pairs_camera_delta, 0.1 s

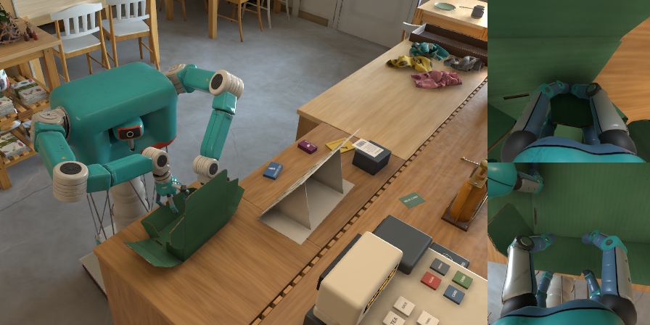R -246 150 1571, 23 76 60, -96 27 1, 56, tips 0 -35 123, 35 0 123, 0 35 123, -38 0 124. L -102 196 1589, 12 85 50, 98 -17 5, 2, tips 0 7 122, 7 0 122, 0 -8 123, -7 0 122. Base. Camera 1973, 5 -78 -63

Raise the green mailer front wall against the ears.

R: position x=+17 y=+5 z=-14 rotation rx=+4.6 ry=+1.8 rz=-3.4 grip=-1 thumb thumb_x=+0 thumb_y=+0 thumb_z=+0 index index_x=+0 index_y=+0 index_z=+0 middle middle_x=+0 middle_y=+0 middle_z=+0 ring ring_x=+5 ring_y=+0 ring_z=-1 | L: position x=+0 y=+7 z=+6 rotation rx=+0.7 ry=-0.1 rz=+0.5 grip=-2 thumb thumb_x=+0 thumb_y=-12 thumb_z=-7 index index_x=-17 index_y=+0 index_z=-11 middle middle_x=+0 middle_y=+19 middle_z=-13 ring ring_x=+17 ring_y=+0 ring_z=-10 | base forward=+0 left=+0 turn_left=+0.0
